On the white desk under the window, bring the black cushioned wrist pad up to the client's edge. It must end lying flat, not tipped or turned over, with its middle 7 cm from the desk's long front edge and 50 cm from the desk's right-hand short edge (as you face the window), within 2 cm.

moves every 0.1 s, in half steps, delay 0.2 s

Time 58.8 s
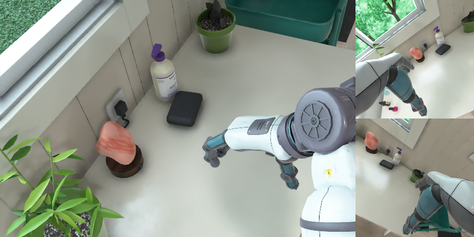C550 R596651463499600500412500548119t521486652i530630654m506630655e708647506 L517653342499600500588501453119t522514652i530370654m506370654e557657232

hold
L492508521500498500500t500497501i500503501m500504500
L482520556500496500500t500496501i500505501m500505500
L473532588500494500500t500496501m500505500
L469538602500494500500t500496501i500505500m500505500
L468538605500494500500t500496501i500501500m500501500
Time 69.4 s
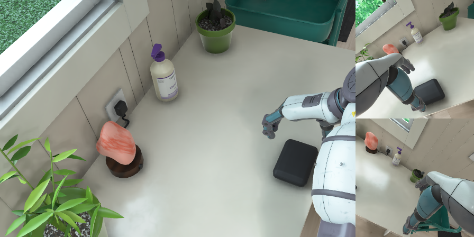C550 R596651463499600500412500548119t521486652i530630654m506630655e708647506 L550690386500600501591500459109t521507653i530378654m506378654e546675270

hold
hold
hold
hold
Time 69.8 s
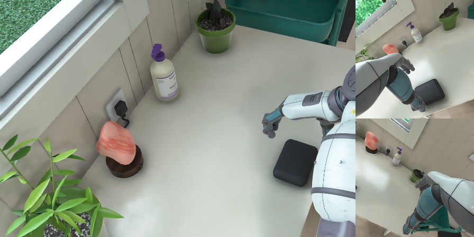C550 R596651463499600500412500548119t521486652i530630654m506630655e708648506 L550691386501600500591500459109t521507653i530378654m506378654e545675271

hold
hold
hold
hold
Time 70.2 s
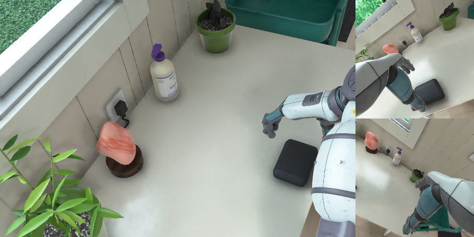C550 R596651463499600500412500548119t521486652i530630654m506630655e708648506 L550691386501600500591500459109t521507653i530378654m506378654e545675271

hold
hold
hold
hold
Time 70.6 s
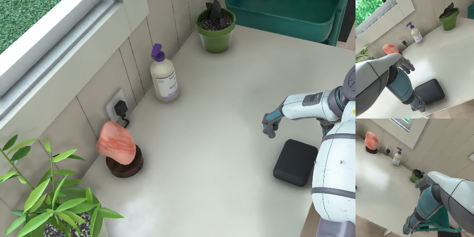C550 R596651463499600500412500548119t521486652i530630654m506630655e708648506 L551691386501600500591500459109t521507653i530378654m506378654e545675271

done
